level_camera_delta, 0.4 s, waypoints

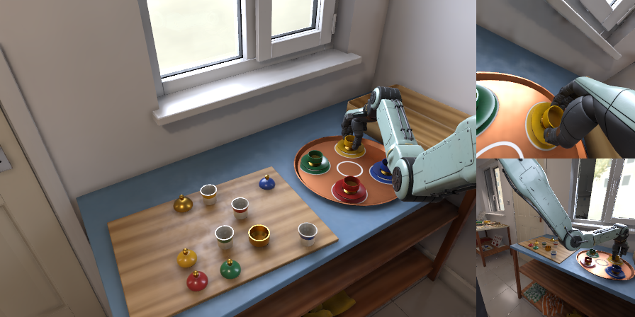R 385 739 1067, 0 100 0, -12 0 99, 46, tips 19 23 148, 31 87 150, 8 88 150, -13 51 68. Base. Camera 1543, -3 60 80, 100 4 0

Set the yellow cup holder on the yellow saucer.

R501500500500500500502t500499500i501501500m500501499r500499500 B500500500
